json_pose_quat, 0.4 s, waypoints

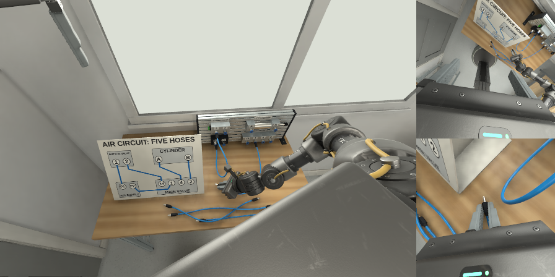R 391 -243 27, 49 32 -81, 55 -84 1, 12. L 451 82 677, 0 0 -100, 0 -100 0, 110. Base. Head -27 51. Camera 119 -35 807, 56 -29 -78, -46 -89 0
{"right": {"position": [0.391, -0.243, 0.027], "rotation": [0.086, -0.911, -0.273, -0.297], "gripper": 0.012}, "left": {"position": [0.451, 0.082, 0.677], "rotation": [0.000, -1.000, 0.000, 0.000], "gripper": 0.110}, "base": [0.000, 0.000, 0.000], "head": [-0.472, 0.890]}

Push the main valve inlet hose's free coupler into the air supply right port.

{"right": {"position": [0.365, -0.273, 0.076], "rotation": [0.124, -0.922, -0.188, -0.316], "gripper": 0.000}, "left": {"position": [0.450, 0.081, 0.678]}, "head": [-0.471, 0.888]}
